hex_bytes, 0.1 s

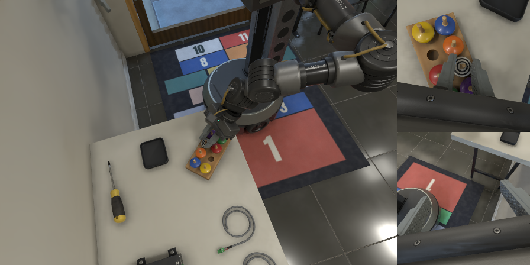R -319 501 777, 52 60 -61, -64 -20 -74, 110. L -35 680 307, -54 79 -29, -47 0 88, 24. Camera 733, -8 89 44, 100 9 0

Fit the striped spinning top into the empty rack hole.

800800800800800800000800800800800800800D56
